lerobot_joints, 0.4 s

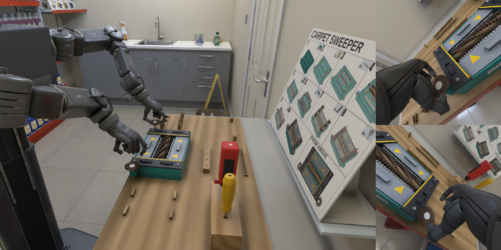R joints 90 9 -113 112 42 -75 105, 431 69 111, 1 0 -100, 98 22 0, 37, tips 13 5 96, 13 74 96, 5 36 63, -8 34 55, -18 32 50. L joints 72 94 -109 135 21 -51 83, 366 362 81, 0 1 -100, -98 -21 0, 28, tips 13 -12 91, 13 -68 92, 6 -37 54, -8 -35 47, -18 -35 43. Torso joints 811. Base. Camera 826 -499 548, -30 85 -44, 94 34 1
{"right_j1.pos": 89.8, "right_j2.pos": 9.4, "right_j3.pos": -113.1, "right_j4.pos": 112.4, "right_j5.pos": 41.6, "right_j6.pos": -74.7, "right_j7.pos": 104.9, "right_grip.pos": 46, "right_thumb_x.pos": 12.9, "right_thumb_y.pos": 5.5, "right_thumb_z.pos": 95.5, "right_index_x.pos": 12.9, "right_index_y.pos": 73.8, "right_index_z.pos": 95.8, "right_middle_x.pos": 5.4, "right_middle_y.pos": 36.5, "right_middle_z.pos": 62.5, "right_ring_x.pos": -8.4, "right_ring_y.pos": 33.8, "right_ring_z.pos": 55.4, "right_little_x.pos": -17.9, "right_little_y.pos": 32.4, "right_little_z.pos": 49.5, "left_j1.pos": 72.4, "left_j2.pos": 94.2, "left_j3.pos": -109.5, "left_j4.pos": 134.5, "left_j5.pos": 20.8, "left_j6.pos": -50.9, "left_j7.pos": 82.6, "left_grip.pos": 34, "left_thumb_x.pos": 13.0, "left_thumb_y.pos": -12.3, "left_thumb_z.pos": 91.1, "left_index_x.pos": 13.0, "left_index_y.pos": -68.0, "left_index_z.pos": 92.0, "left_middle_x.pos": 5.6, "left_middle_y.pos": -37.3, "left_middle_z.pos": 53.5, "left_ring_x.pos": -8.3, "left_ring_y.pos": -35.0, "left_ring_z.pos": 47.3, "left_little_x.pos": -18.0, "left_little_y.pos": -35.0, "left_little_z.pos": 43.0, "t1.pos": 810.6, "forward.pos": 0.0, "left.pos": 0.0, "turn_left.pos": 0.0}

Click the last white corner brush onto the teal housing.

{"right_j1.pos": 89.8, "right_j2.pos": 9.4, "right_j3.pos": -113.2, "right_j4.pos": 112.4, "right_j5.pos": 41.5, "right_j6.pos": -74.7, "right_j7.pos": 104.9, "right_grip.pos": 46, "right_thumb_x.pos": 13.0, "right_thumb_y.pos": 5.9, "right_thumb_z.pos": 95.0, "right_index_x.pos": 12.9, "right_index_y.pos": 73.4, "right_index_z.pos": 95.8, "right_middle_x.pos": 5.4, "right_middle_y.pos": 36.5, "right_middle_z.pos": 62.7, "right_ring_x.pos": -8.5, "right_ring_y.pos": 34.0, "right_ring_z.pos": 54.9, "right_little_x.pos": -17.6, "right_little_y.pos": 32.4, "right_little_z.pos": 49.6, "left_j1.pos": 71.2, "left_j2.pos": 92.8, "left_j3.pos": -110.7, "left_j4.pos": 133.0, "left_j5.pos": 17.9, "left_j6.pos": -49.9, "left_j7.pos": 85.1, "left_grip.pos": 16, "left_thumb_x.pos": 12.6, "left_thumb_y.pos": -18.3, "left_thumb_z.pos": 89.2, "left_index_x.pos": 14.2, "left_index_y.pos": -58.2, "left_index_z.pos": 89.7, "left_middle_x.pos": 5.7, "left_middle_y.pos": -37.3, "left_middle_z.pos": 53.4, "left_ring_x.pos": -8.3, "left_ring_y.pos": -35.2, "left_ring_z.pos": 47.0, "left_little_x.pos": -17.2, "left_little_y.pos": -34.2, "left_little_z.pos": 43.5, "t1.pos": 810.6, "forward.pos": 0.0, "left.pos": 0.1, "turn_left.pos": 0.0}
